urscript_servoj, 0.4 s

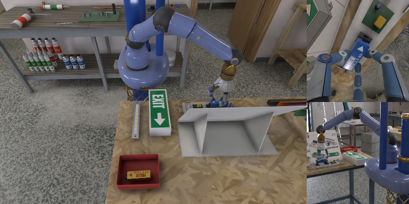R joints -24 51 44 82 -39 61 -103, 413 423 63, 3 1 -100, -100 3 -3, 35, tips 0 -29 147, 21 12 145, -20 12 145. Torso joints 489. Base. Camera 1024 49 691, -71 4 -71, 6 100 -1
servoj([-0.4192, 0.8951, 0.7658, 1.4247, -0.6884, 1.0682, -1.7953])
rq_move(192)
set_thumb([0.000, -0.029, 0.147])
set_index([0.021, 0.012, 0.145])
set_middle([-0.020, 0.012, 0.145])
set_torso([0.489])
set_base([0.000, 0.000, 0.0000])

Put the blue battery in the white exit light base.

servoj([-0.4280, 0.8995, 0.7554, 1.4361, -0.7002, 1.0525, -1.7807])
rq_move(219)
set_thumb([0.000, -0.021, 0.144])
set_index([0.020, 0.006, 0.144])
set_middle([-0.020, 0.006, 0.144])
